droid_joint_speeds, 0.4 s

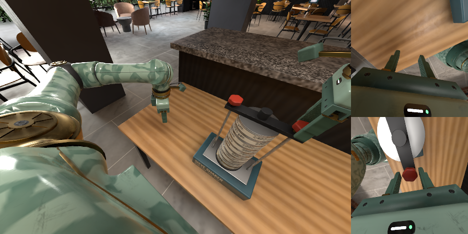R joints 133 22 -103 97 -94 105 -52, 467 -70 363, 0 0 -100, 100 -1 0, 46. L joints 78 73 -71 124 118 -110 -138, 408 328 174, 1 -1 -100, -69 -73 0, 50. Torso joints 262. Base. Camera 159 51 575, 51 43 -74, 64 -77 0

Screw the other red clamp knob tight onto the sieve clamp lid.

[0.01, -0.01, -0.02, 0.00, 0.02, -0.03, -2.08, 0.58, 0.00, 0.00, 0.00, 0.00, 0.00, 0.00, 0.00, 0.55, 0.000, 0.000, 0.000, 0.000]
